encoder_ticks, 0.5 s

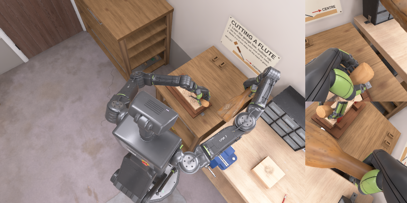R joints 100 24 -96 31 108 -94 -66, 613 -305 1103, -15 -40 -91, 25 87 -42, 0, tips 13 47 120, 20 42 122, 4 47 123, -12 47 122, -27 47 108. L joints 61 18 -67 96 57 -63 55, 475 -99 988, -27 -41 -87, -90 43 7, 32, tips 16 -21 124, 22 -69 126, 4 -68 126, -12 -64 122, -27 -64 109. Torso joints 479. Base. Camera -173 -203 2278, 33 26 -91, 59 -81 -2
3190,2325,955,2396,3275,982,1296,0,13,47,120,20,42,122,4,47,123,-12,47,122,-27,47,108,2746,2252,1284,3140,2697,1335,2673,32,16,-21,124,22,-69,126,4,-68,126,-12,-64,122,-27,-64,109,479,0,0,2048

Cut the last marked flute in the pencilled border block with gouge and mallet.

3190,2315,956,2374,3280,963,1289,0,28,82,97,18,14,102,5,36,117,-12,47,122,-26,47,108,2743,2254,1284,3138,2696,1339,2669,17,20,-60,110,21,-46,118,4,-58,122,-11,-61,120,-28,-64,109,479,0,0,2048
